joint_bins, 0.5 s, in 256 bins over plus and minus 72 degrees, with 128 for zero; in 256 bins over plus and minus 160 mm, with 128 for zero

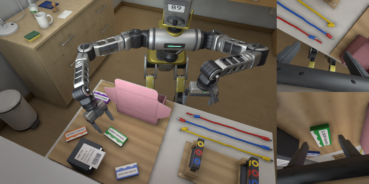R joints 89 66 -88 79 -66 69 -50, 533 -349 799, 29 46 -84, -85 53 0, 76. L joints 112 25 -93 86 110 -98 62, 458 87 913, 0 0 -100, 0 -100 0, 110. Torso joints 218. Base. Camera 951 -162 1595, -62 -3 -78, -5 100 -1

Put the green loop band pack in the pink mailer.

128 124 128 125 127 127 130 176 128 128 128 128 128 128 128 255 128 128 128 128
